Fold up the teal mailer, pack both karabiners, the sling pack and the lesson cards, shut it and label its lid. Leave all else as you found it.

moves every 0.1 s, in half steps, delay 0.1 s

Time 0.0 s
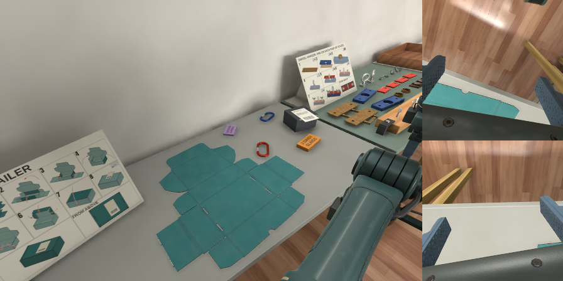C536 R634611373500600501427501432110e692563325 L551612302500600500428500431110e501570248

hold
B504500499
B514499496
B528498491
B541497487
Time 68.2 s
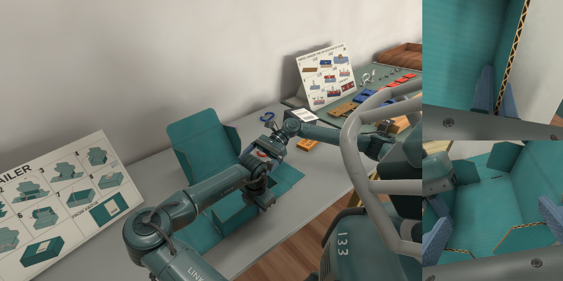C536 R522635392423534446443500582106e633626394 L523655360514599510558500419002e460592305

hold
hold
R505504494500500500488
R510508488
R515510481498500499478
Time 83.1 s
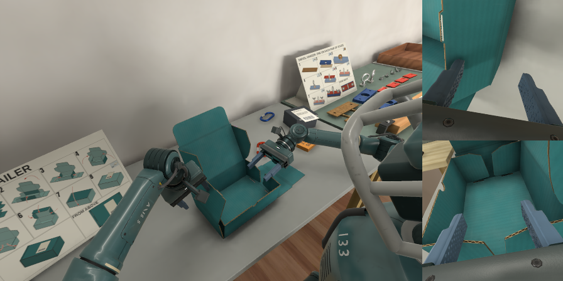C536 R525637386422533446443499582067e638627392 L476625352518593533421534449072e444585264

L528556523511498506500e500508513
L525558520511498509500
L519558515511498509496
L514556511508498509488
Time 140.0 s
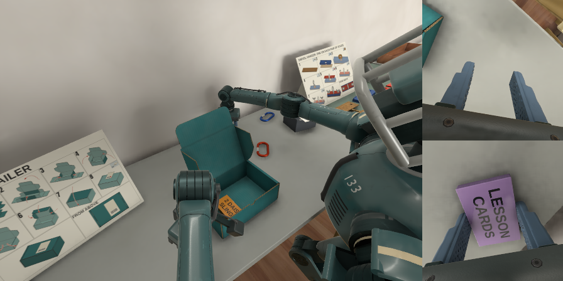C536 R509657487503600508405500531054e569603440 L476623317485598510444500417044e492584239

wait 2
R499470498
R502442495
R510440476500494500500e543472529 Le500502500
R522460456498488501500e567482543
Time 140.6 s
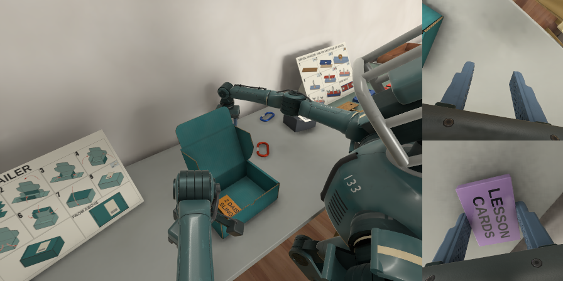C536 R509651487503600508405500531054e569600440 L476623317485598510444500417044e492584239

R532474437497482499500
R538478420497478499500
R542480409497474499500
R544480405496474500500
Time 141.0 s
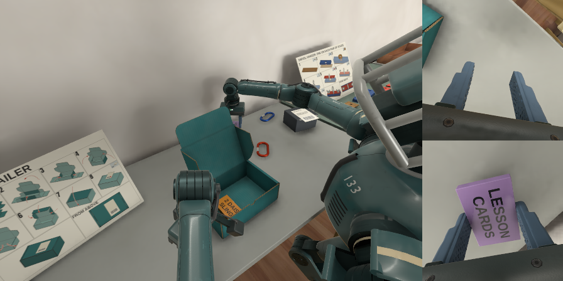C536 R514644474502600508402500520054e585598449 L476623317485598510444500417044e492585239

R542482406496474500500
R544482405495474498500
R542482406496474497500e532492508
R542482406496474497500e531488506
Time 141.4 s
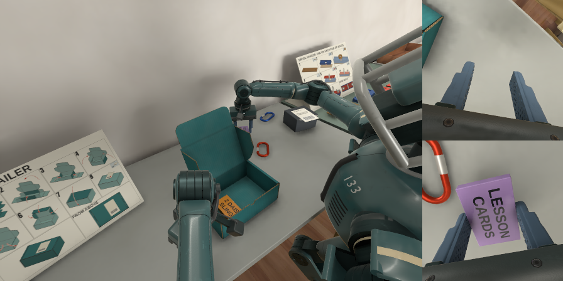C536 R524640454500600506400500500054e597598453 L476623317485598510444500417044e492585239

R542482406496474500500e525492504
R542480406496472500500
R542478406495472498500
R542480406496474497500
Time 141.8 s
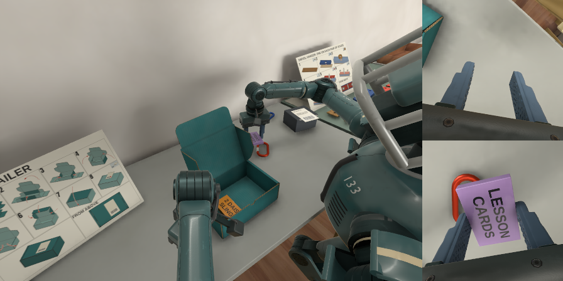C536 R534636432500600504402501478054e602596454 L476623317485598510444500417044e492585239

R542482406497474499500
R542482406496474500500
R541480407495474498500
R541480407496474497500
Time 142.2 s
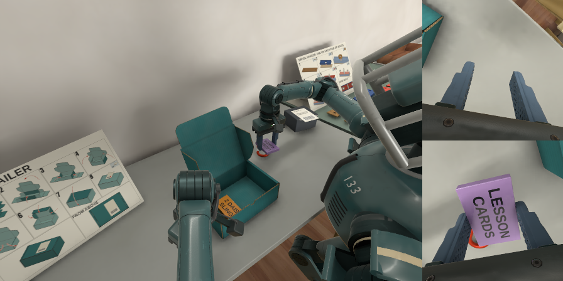C536 R542632415499600503407500462054e602595454 L476623317485598510444500417044e492585239

R530482409497476499500
R512486414497478499500
R480492422498486501500
R445498432501494502500
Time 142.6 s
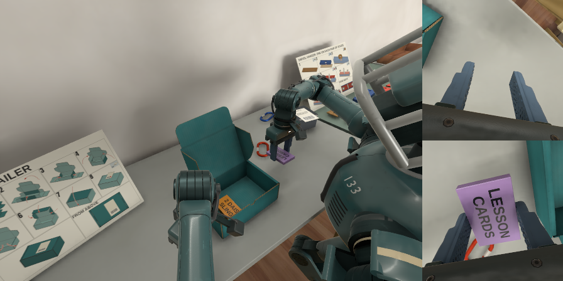C536 R548629396500600501416500446054e593592452 L476623317485598510444500417044e492585239

R423502437e406480453
R417502440502500504500e412482448
R417506443504500503500
R418514449504500503500
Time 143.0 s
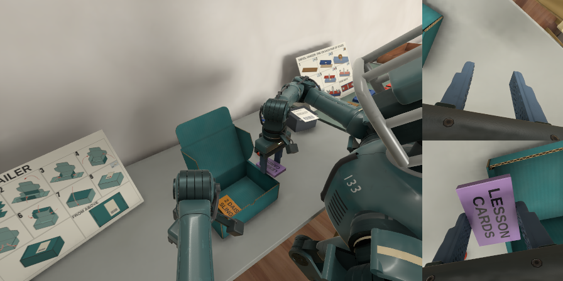C536 R531629380498600503417500444054e569588439 L476623317485598510444500417044e492584239

R429530466
R444552485
R462570498
R482580501
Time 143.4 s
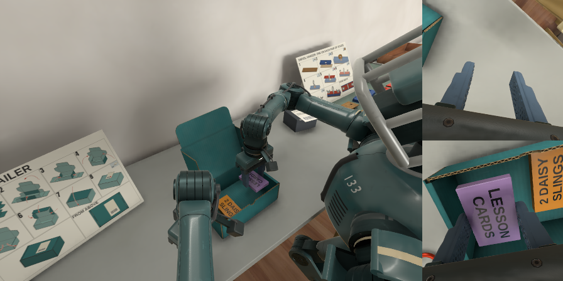C536 R517637374498600505417501444054e561593432 L476623317485598510444500417044e492584239

R494578501
R498570501
R500550500
R500530500499500503517
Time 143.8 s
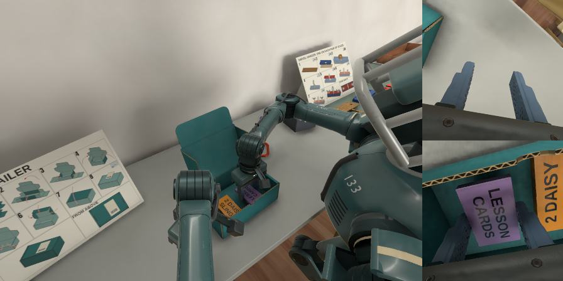C536 R516651375498600505417501444054e560600433 L476623317485598510444500417044e492584239

R500514500
R500504500500500500500
hold
hold
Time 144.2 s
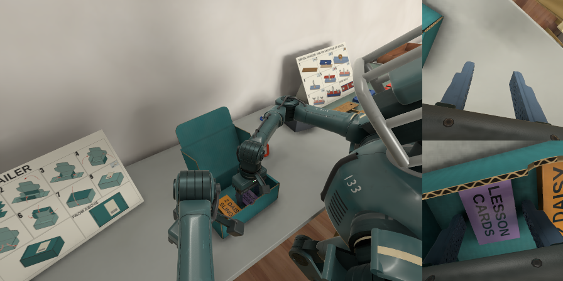C536 R516656375497600505417500444071e561602433 L476623317485598510444500417044e492584239

hold
R502458499e500472500 Le500500500
R504414498e498452496
R505398497e500444496
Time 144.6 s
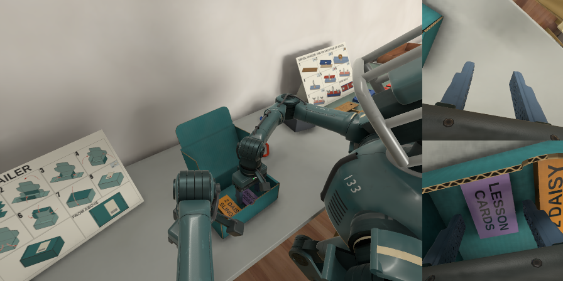C536 R516647374497600505417500444071e561597433 L476623317485598510444500417044e492584239

R508404498e503448496
R527420508
R552440520500502500512
R571466534499514498500
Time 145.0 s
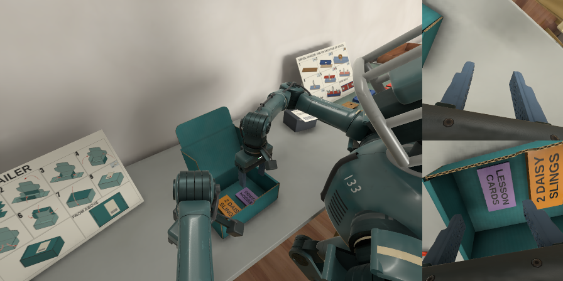C536 R522629376497600504417500444072e564588435 L476623317485598510444500417044e492584238

R580486547496528497500
R584498554496536497500
R584502559496538497500
R579504562495538496500
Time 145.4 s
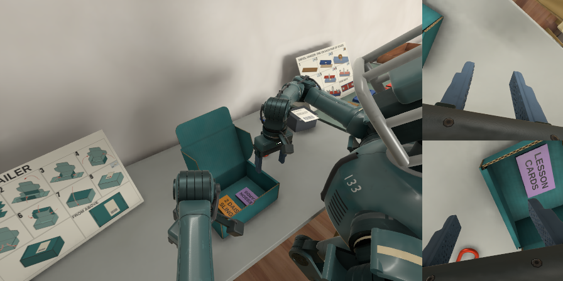C536 R540627387498600502406499465083e581588446 L476623317485598510444500417044e492584238

R570504566495536496500
R549504581496532497500
R526502590500528500500
R510502597502526499500
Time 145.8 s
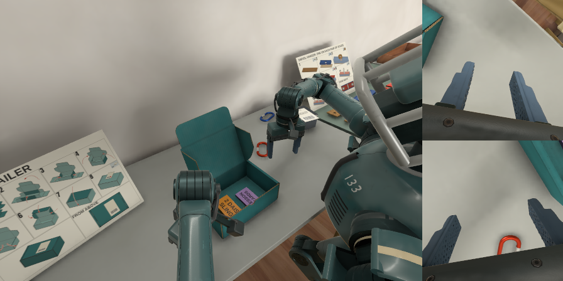C536 R550628401500600500401499486083e598591453 L476623317485598510444500417044e492584238

R504502600502526499500
R504502603502526499500
R504500603500526500500e557506501
R502502604500526500500e549500498
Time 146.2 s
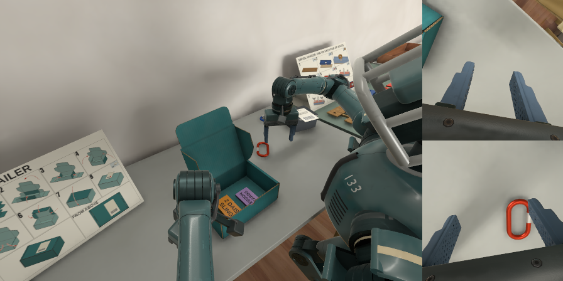C536 R552628422500600500400500506083e614594455 L476623317485598510444500417044e492584238

R502502604503526501500
R503500601503524501500
R504502603502524499500
R504502603502526499500
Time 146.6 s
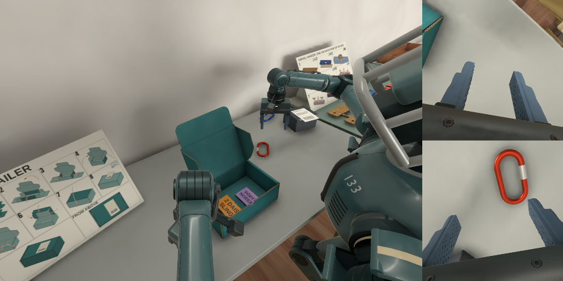C536 R553629444500600500403500524083e623595455 L476623317485598510444500417044e492584239

R504502603501526502500
R503500601501526502500
R503500601503526501500
R501502602502526499500
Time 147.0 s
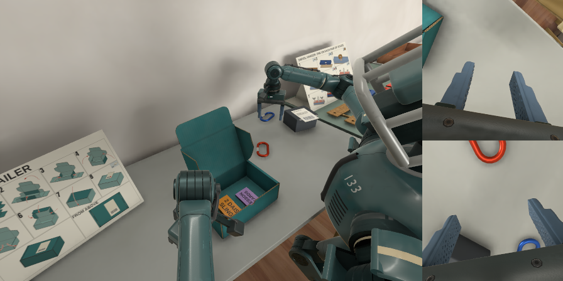C536 R554629469500600500411500545083e624596455 L476623317485598510444500417044e492584239

R501502602502524499500
R501502602503524501500
R501500602503526501500e460488501
R501500598501524502500e453486501
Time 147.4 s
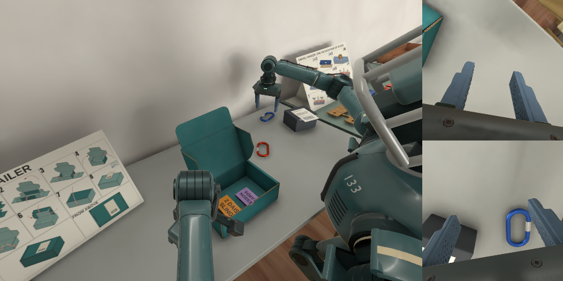C536 R555629491500600500421500561083e618595455 L476623317485598510444500417044e492584239

R499500585503520501500e447488499
R498502551503512501500e468490499
Re487498500
hold
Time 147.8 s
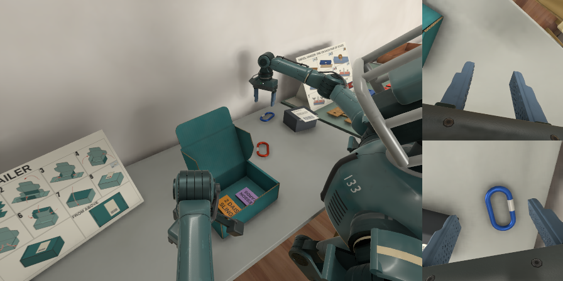C536 R556629503499600501427499568083e611593455 L476623317485598510444500417044e492584239

R497500499
R499502503502500499503
R512530518
R524562535503500496500
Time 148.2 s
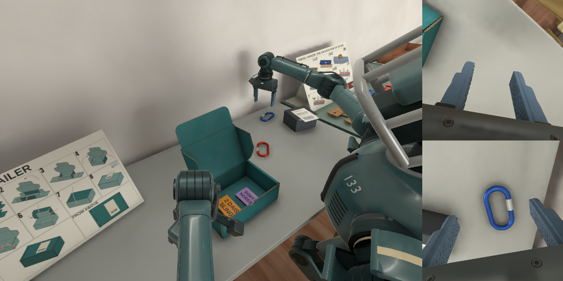C536 R556630503500600502427499568086e610594455 L476623317485598510444500417044e492584239

R531578545502500495500
R529576541503500496500
R522570531504500498500
R515564519
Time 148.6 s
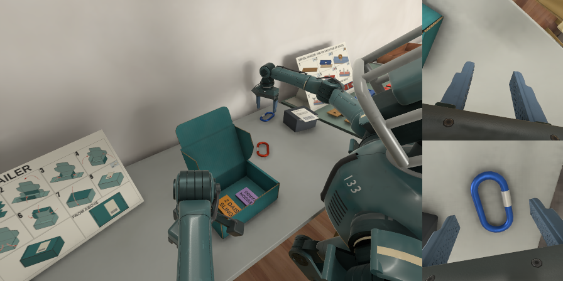C536 R562646512503600503427500568086e610599455 L476623317485598510444500417044e492584239

R507554508502500499500e501514502
R501542502e501506502
R500522500e500506500
Re501502502
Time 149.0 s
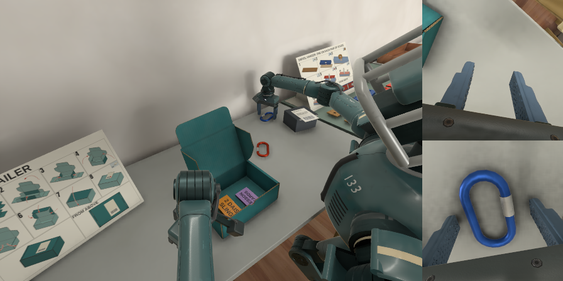C536 R563657514504600504427500568086e611603455 L476624317485598510444500417044e492585239

hold
R500500500500500500464
hold
hold
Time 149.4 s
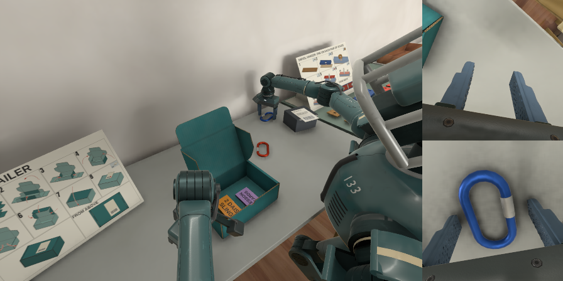C536 R563657514503600504427500568078e611603455 L476623317485598510444500417044e492585239

hold
hold
hold
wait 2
R499470498
